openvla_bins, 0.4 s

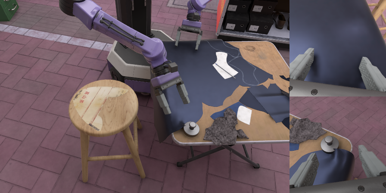R 115 32 782, 39 92 7, -80 38 -47, 83. L 216 -262 1121, -22 97 13, -95 -24 20, 94. Camera 712, 0 -64 -77

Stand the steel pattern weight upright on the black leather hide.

148 133 125 144 145 133 224 128 128 128 128 128 128 255
